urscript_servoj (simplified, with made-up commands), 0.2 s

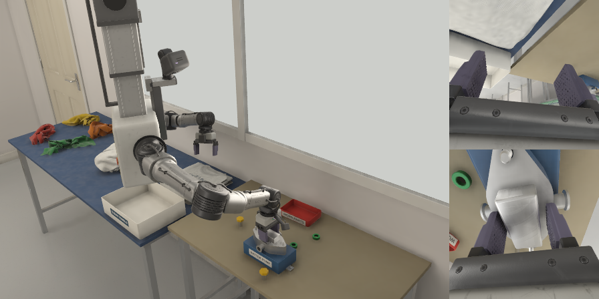R joints 95 71 -119 109 83 -66 -80, 439 -419 117, 0 0 -100, -87 -49 0, 56. L joints 33 57 -39 136 86 -95 118, 326 221 190, -14 -32 -94, 79 -61 9, 94. Torso joints 421. Base. Camera -3 -1705 1173, 19 87 -45, 97 -25 -6
right: servoj([1.6521, 1.2393, -2.0819, 1.8940, 1.4514, -1.1478, -1.4050])
right: rq_move(104)
left: servoj([0.5815, 1.0034, -0.6817, 2.3795, 1.4941, -1.6562, 2.0508])
left: rq_move(0)
set_torso([0.421])
set_base([0.000, 0.000, 0.0000])

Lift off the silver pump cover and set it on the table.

right: servoj([1.6491, 1.2389, -2.0819, 1.8936, 1.4486, -1.1449, -1.4049])
right: rq_move(176)
